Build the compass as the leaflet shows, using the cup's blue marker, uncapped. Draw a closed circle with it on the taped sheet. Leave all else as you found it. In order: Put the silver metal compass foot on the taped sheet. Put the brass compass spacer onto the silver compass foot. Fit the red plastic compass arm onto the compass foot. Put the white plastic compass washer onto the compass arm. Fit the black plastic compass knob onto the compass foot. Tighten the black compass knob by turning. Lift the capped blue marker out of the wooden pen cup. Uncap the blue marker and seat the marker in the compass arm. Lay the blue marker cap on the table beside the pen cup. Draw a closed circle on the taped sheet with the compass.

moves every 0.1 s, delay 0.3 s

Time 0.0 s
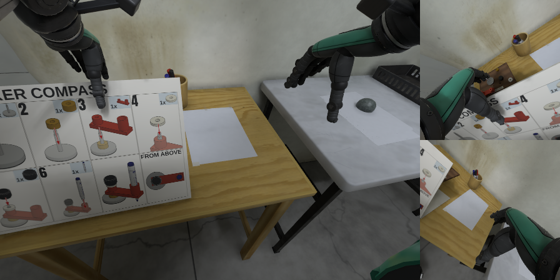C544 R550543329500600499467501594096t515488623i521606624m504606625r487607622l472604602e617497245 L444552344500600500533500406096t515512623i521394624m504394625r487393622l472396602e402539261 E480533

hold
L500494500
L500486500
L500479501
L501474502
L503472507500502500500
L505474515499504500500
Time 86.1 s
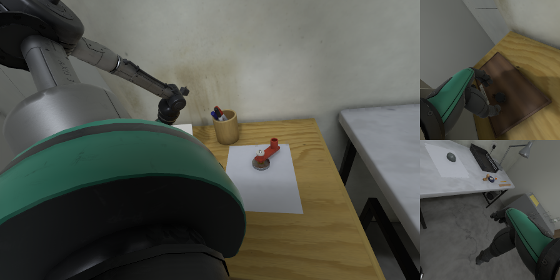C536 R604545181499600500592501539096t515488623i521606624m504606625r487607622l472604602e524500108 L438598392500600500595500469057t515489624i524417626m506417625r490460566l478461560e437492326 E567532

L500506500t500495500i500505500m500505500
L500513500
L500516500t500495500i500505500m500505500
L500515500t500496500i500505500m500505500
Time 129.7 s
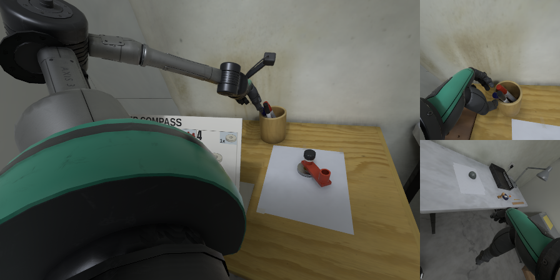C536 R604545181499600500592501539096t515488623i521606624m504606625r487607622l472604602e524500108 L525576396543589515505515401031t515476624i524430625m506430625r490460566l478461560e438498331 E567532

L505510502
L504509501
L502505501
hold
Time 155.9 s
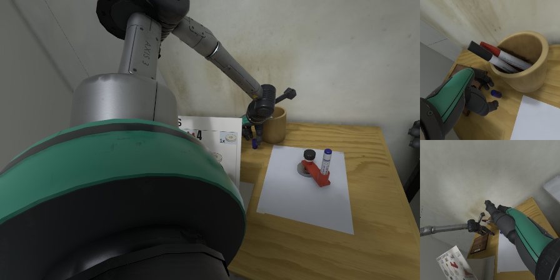C536 R564550298418507556557504582000t564596580i523580605m505584611r487578606l469568591e586551165 L517603388503600498543497410036t515479624i524427626m506428625r490459563l478460556e475492336 E567532

R514502469e488513474 Lr500500502l501500501
R511502477e491507482
R506500488e495503491
R501500496 Ll500501501
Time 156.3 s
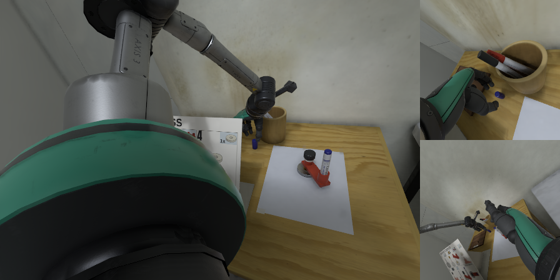C536 R571550280419507558558504581000t564596580i523580605m505584611r487578606l469568591e581555149 L518600388503600498543497410037t515479625i524428626m506427625r490459565l478460558e473492337 E567532

hold
hold
Lt500491500i498494500m498504501r500501497l500500497
Lt499489499i498492500m498506499
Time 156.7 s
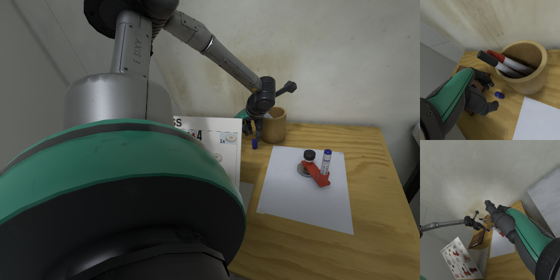C536 R573550276418507557557504582000t564596580i523580605m505584611r487578606l469568591e580556147 L518600388503600498543497410037t515479625i524428626m506427625r490459566l479461559e473492337 E567532

Lt501482496i498492501m499507498r500501497
Lt502482494i499492500m500507497r500501497l501501498
Lt503483494i500492500m500507497r500501497l501501498
Lt503484492i501492500m500507497
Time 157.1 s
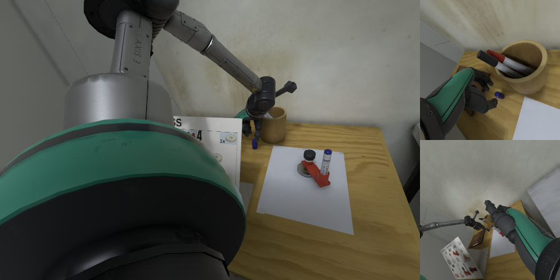C536 R573550276418507557557504582000t564596580i523580605m505584611r487578606l469568591e580556147 L518600388503600498543497410027t515468624i522420626m504433624r490460563l478461557e473492337 E567532

Lt503484492i501492500m500507497r500501497
Lt503485490i501492499m500507496
Lt503486490i500492499m500506497
Lt503487489i500492498m501506496
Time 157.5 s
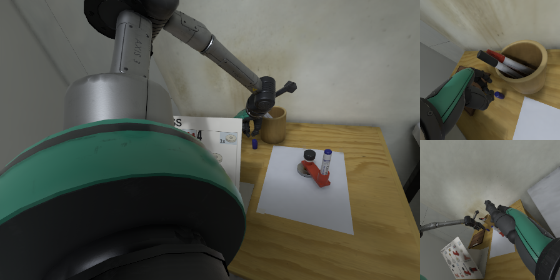C536 R573550276418507557557504582000t564596580i523580605m505584611r487578606l469568591e579556147 L518600388503600498543497410006t519447615i522411626m504441621r490462561l479462555e473492337 E567532

Lt503490492i500492499m501506496
Lt502492494i501492498m500506496
L500499498499500500500t504485485i502481493m500514488
L503492490496503500500t503487487i502481492m500513488
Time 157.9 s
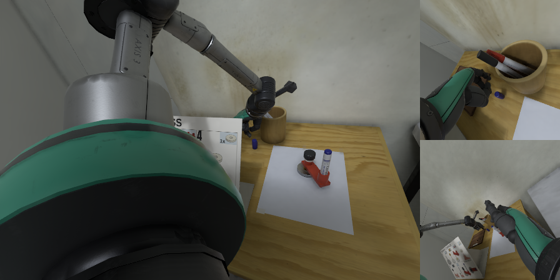C536 R573550276418507557557504582000t564596580i523580605m505584611r487578606l469568591e579556147 L518600388503600498543497410000t522431603i523401624m505449616r490462559l479462554e473492337 E567532

L507484481492505501500t502491489i501482491m500512487
L511477473489507501500i501484490m500510486
L514473467487509501500i501486490m500509486
L516471464485510501500i501486489m500507487
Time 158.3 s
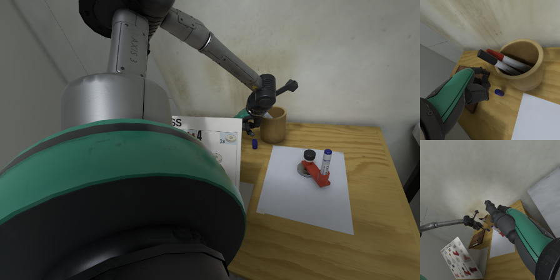C536 R573550276418507557557504582000t564596580i523580605m505584611r487578606l469568591e579556147 L519597384503600492540492409000t526417589i525380617m505464603r490462559l479462554e471490335 E567532

L518472462484511501500i501488489m500503490
L520473462483512501500i501490490m500500493
L522474462482512501500m500499494
L524476461482511501500m500498495
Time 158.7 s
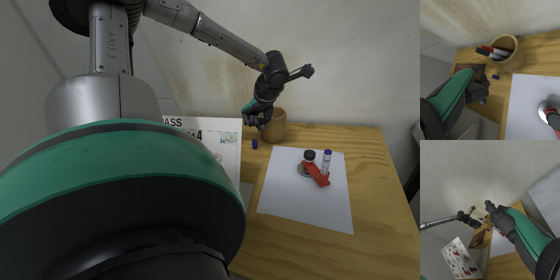C536 R573550276418507557557504582000t564596580i523580605m505584611r487578606l469568591e580556147 L525585368498596472526473407000t526416588i526362603m505473586r490462559l479462554e464487332 E567532

L525477461482511501500m500498495
L526478461482512501500i500499499m500498495e514504505
L527479462482512501500m500498495e520503504
L529481462481512501500m500497495e526504504
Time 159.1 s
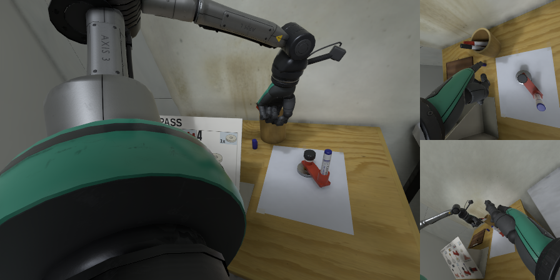C536 R573550276418507557557504582000t564596580i523580605m505584611r487578606l469568591e580556147 L535574350490586450511451414000t526416588i526356597m505471579r490462559l479462554e465488334 E567532

L531484463481512501500m500497495e530505503
L530487466483511500500m500497496
L528490469485510500500m500497496
L522492475487508501500m500496496
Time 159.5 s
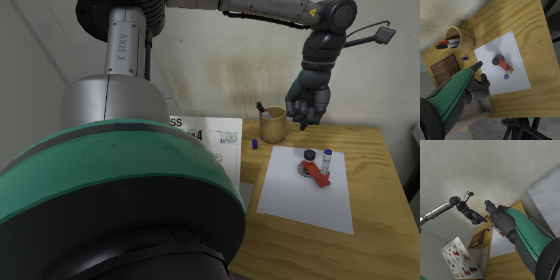C536 R573550276418507557557504582000t564596580i523580605m505584611r487578606l469568591e580556147 L547565333477570432498430429000t526416588i526356596m505468572r490462559l479462554e475490335 E567532

L516494482490505501500m500496496
L509497490495502500500m500496496e509506502
L503499497m500497497
hold
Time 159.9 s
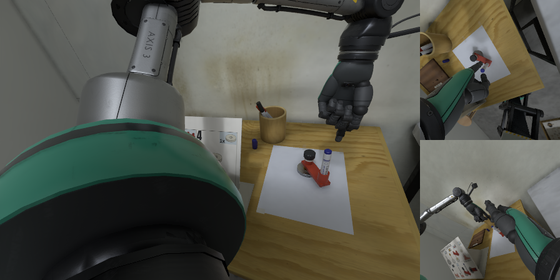C536 R573550276418507557557504582000t564596580i523580605m505584611r487578606l469568591e579555147 L556560322467556424491418444000t526416588i526356596m505463567r490462559l479462554e487491335 E567532

hold
hold
L497506500
L494513500
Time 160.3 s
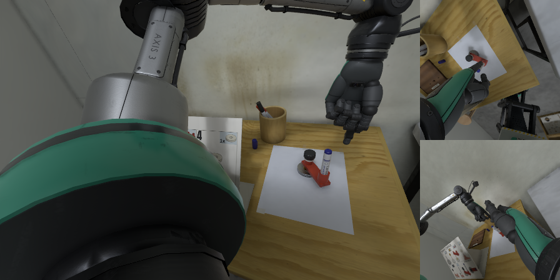C536 R573550276418507557557504582000t564596580i523580605m505584611r487578606l469568591e580555147 L557560321467555423491417445000t526416588i526356596m505460564r490462559l479462554e487492335 E567532

L494516501
L496517500
L498518500
L499518500
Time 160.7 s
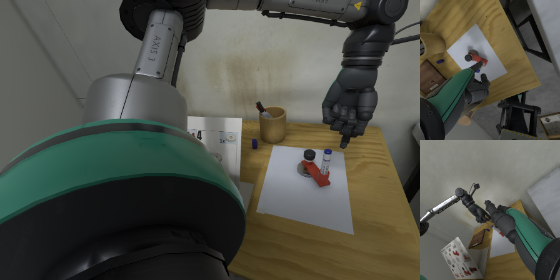C536 R573550276418507557557504582000t564596580i523580605m505584611r487578606l469568591e580556147 L555565321467555423491417445000t526416588i526356596m505460564r490462559l479462554e486494336 E567532

L499516500
L499513499501500500500
L498507498
L496502497501500500500
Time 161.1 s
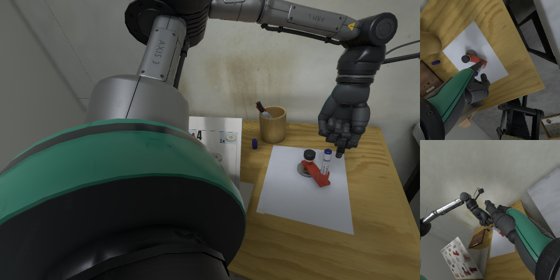C536 R573550276418507557557504582000t564596580i523580605m505584611r487578606l469568591e579555147 L554572321467555423491417445000t526416588i526356596m505460564r490462559l479462554e487496337 E567532

L492500495502500501500
L488501493503501501500
L485501493504501501500
L482501494504500501500
